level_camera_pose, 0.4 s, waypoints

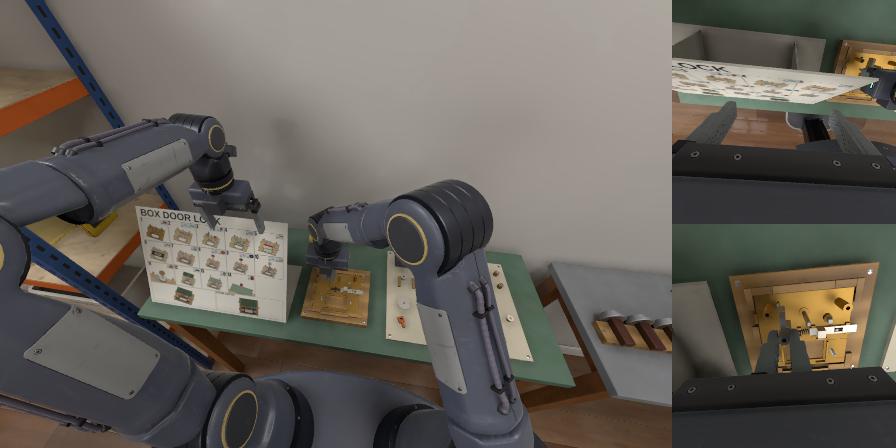R -20 648 381, 0 100 0, 99 0 -15, 12. L -233 437 390, 0 100 0, 99 0 -14, 110. Base. Camera 1589, 0 74 67, 100 0 0
R495662345500600500599500485012 L442609348500600500599500486110 B500500500

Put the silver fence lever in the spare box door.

R495663345500600500599500486006
